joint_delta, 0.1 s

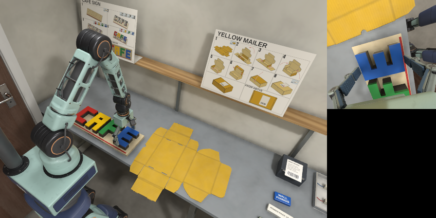R joints 7 37 7 127 -15 17 -77, 399 -6 830, -1 0 -100, -100 1 1, 138. Torso joints 394. Base. Camera -205 -566 1760, 66 35 -66, 51 -86 5

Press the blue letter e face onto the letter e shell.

R506485506503502513498500
